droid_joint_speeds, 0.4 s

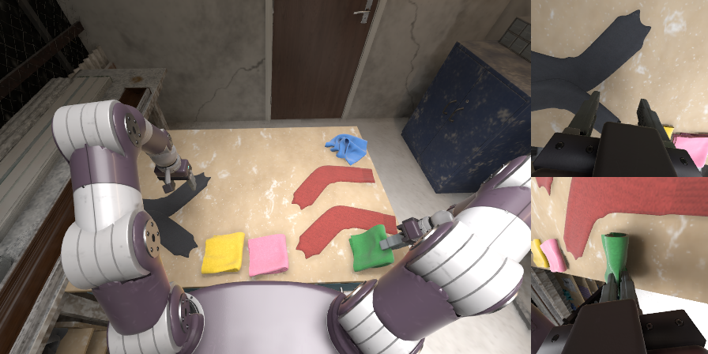R joints 54 32 34 90 23 55 -72, 287 -380 904, -1 55 -84, 0 -84 -55, 9. L joints 14 29 18 95 3 33 -15, 480 285 959, 9 0 -100, 1 -100 0, 62. Torso joints 731. Base. Head 0 52. Camera 17 -1 1600, 62 0 -79, 0 -100 0

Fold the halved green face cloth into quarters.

[0.04, 0.15, -0.02, -0.15, -0.08, -0.07, 0.02, 0.95, 0.00, 0.00, 0.00, 0.00, 0.00, 0.00, 0.00, 0.34, 0.000, 0.000, 0.000, 0.000, 0.00, 0.00]
